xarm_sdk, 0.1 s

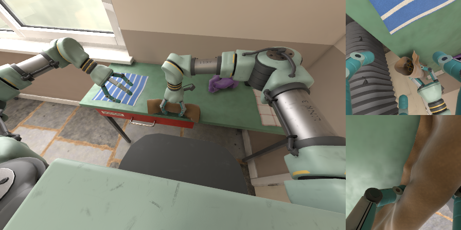R 459 72 763, 0 1 -100, -100 -1 0, 48, tips 0 1 142, 35 32 146, -36 31 146. L 450 306 848, 1 -64 -76, 100 1 0, 103, tips 0 60 147, 51 -30 147, -51 -30 147. Base. Head 10 56. Camera 96 15 1247, 55 9 -83, 17 -99 0
right.set_servo_cartesian([458.7, 72.0, 763.3, 179.8, 0.3, -89.2])
right.set_gripper_position(286)
right.move_thumb(0.0, 0.8, 142.2)
right.move_index(35.4, 32.0, 146.2)
right.move_middle(-36.1, 30.6, 146.4)
left.set_servo_cartesian([449.6, 305.8, 847.5, -179.7, 40.1, 90.9])
left.set_gripper_position(614)
left.move_thumb(0.0, 59.6, 146.7)
left.move_index(51.1, -29.7, 146.8)
left.move_middle(-51.2, -29.7, 147.1)
base.move(0.0, 0.0, 0.0)
head.move(9.9, 55.9)

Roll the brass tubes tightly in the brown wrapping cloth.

right.set_servo_cartesian([476.0, 72.8, 766.9, 179.8, 0.3, -89.2])
right.set_gripper_position(317)
right.move_thumb(0.0, 21.5, 124.3)
right.move_index(35.8, 20.2, 146.2)
right.move_middle(-35.8, 20.3, 146.3)
left.set_servo_cartesian([449.4, 305.7, 847.7, -179.5, 40.1, 91.0])
left.set_gripper_position(617)
left.move_thumb(0.0, 59.8, 146.6)
left.move_index(51.4, -29.8, 146.8)
left.move_middle(-51.5, -29.9, 147.0)
base.move(-0.1, 0.0, 0.0)
